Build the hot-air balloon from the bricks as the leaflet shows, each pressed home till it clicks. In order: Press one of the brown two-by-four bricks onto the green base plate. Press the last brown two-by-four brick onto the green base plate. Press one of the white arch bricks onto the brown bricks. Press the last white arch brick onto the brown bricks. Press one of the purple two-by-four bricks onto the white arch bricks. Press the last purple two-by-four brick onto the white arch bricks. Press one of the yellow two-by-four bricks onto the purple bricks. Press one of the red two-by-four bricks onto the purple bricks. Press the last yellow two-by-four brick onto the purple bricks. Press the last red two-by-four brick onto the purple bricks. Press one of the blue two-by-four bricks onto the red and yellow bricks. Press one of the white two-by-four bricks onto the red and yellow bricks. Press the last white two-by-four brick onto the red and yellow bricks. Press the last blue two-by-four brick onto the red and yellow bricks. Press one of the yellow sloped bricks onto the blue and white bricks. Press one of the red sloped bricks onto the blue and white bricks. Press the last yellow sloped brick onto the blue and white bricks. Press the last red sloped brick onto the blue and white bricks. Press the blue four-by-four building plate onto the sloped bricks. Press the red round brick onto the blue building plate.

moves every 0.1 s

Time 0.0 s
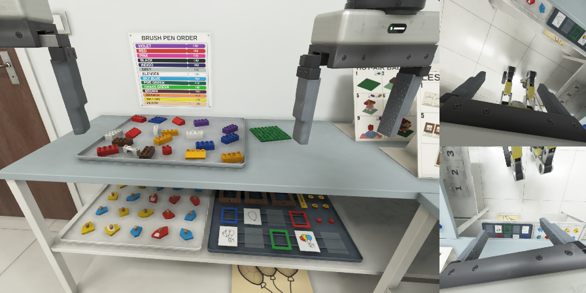C526 R538526311500600500402500482110e598489276 L447522303500600500598500518110e404480246 E489526

hold
R500498500 L500498500
R500492500e500492500 L500492500e500492500
R500485500e500484500 L500485500e500484500
R500479500e500480500 L500479500e500480500
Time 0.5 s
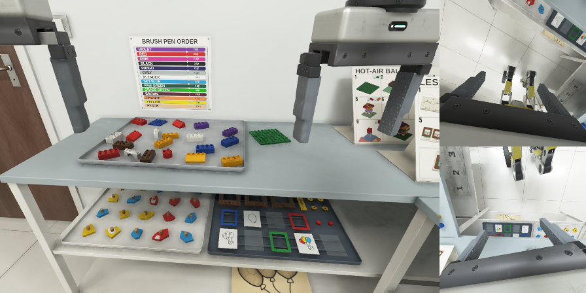C526 R538526311500600500402500482110e598490276 L446521303500600500598500518110e404481246 E489526

R500475500e499479500 L500475500e501479500
R500475500e499478500 L500475500e501479500
R500479500e500479500 L500479500e500479500
R500480500e500479500 L500480500e500479500
R500481500e500480500 L500480500e500479500
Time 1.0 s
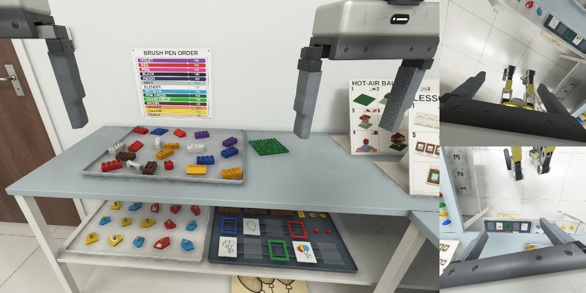C526 R538525312500600500402500482110e598490276 L446520303500600500598500518110e404480246 E489526

R500480500e500480500 L500480500e500480500
R500480500e500480500 L500480500e500480500
R500480500e500480500 L500481500e500480500
R500481500e500480500 L500481500e500480500
R500485500e501481500 L500484500e499481500
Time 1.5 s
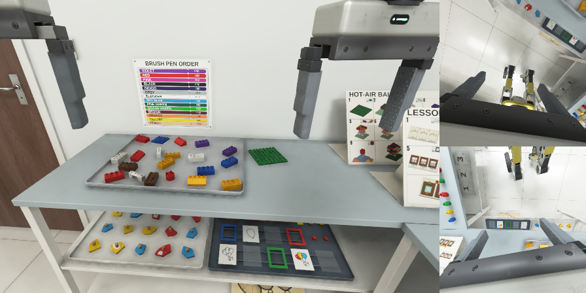C526 R538525312500600500402500482110e598490276 L446520303500600500598500518110e405480246 E489526

R500491500e502486500 L500491500e498485500
hold
L500500500
hold
hold
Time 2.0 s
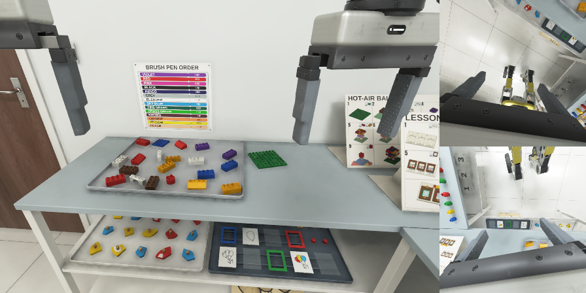C526 R538527312500600500402500482110e598489276 L447522303500600500598500518110e404480246 E489526

hold
B502500502
B509500509
B519500519
B529501529
B539502539
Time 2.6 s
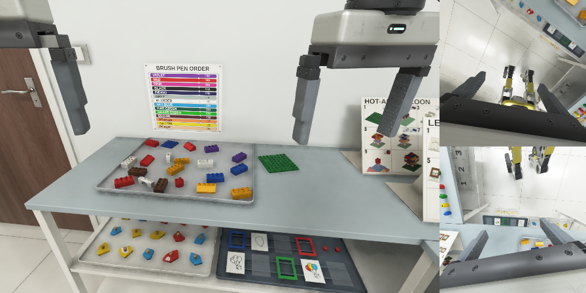C526 R538526312500600500402500482110e598489276 L447522303500600500598500518110e404479246 E489526

R499500501 B548502548
L498500501 B554502555
B559503560
R499500500 B563504564
B566504566
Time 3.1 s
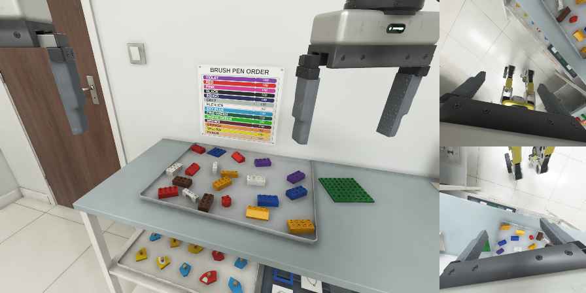C526 R538526312500600500402500482110e598489276 L446522303500600500598500518110e404480245 E489526

B566504566
B564504565
L500500499 B561504562
B556503558
B550503551
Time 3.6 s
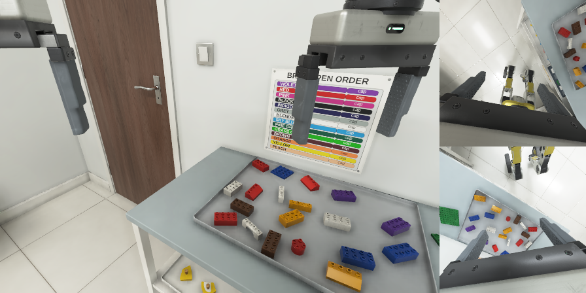C526 R538527312500600500402500482110e598489276 L446522303500600500598500518110e404480245 E489526

B543502543
B535501535
B525500526
B514500515
R501499498 L501499499
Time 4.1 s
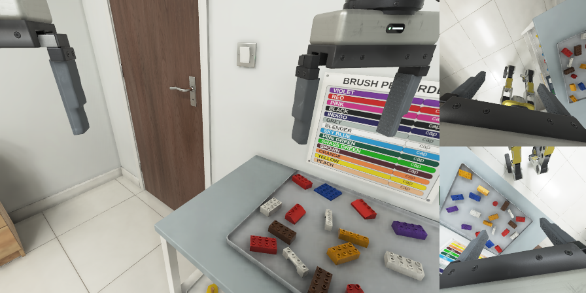C526 R538527312500600500402500482110e598489275 L446522302500600500598500518110e404480245 E489526

hold
R501500499
hold
hold
hold
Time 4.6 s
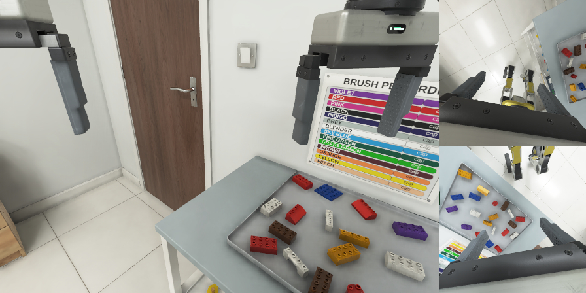C526 R538526311500600500402500482110e598489276 L446522303500600500598500518110e404480246 E489526

hold
E488504
E463512
E429524
E400533
E383539
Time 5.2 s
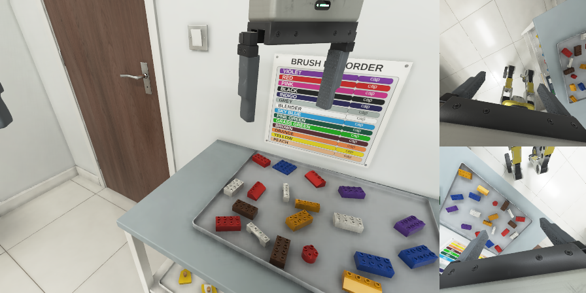C531 R516525319500600500409500458110e583487299 L430520288500600500591500542110e403478222 E475531

E383539
E401533
E434522
hold
hold
